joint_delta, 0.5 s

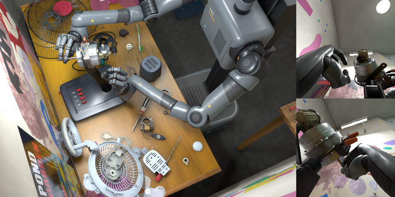R joints 52 15 5 57 138 -53 -93, 758 -37 397, 48 88 4, 2 -5 100, 0, tips 17 37 123, 24 53 124, 6 54 124, -14 43 56. L joints 46 26 -63 80 66 94 -29, 625 44 354, 70 -23 67, 57 -39 -73, 4, tips 17 -32 108, 25 -61 109, 6 -44 75, -13 -40 67. Torso joints 594. Base. Camera 675 587 1384, -16 -35 -93, -94 33 4

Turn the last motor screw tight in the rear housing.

R500501499503500503504501t504532484i500492497m500483490r500500500 L429516587720750369592501t500500500i500500501m500500500r500500500 B500500500
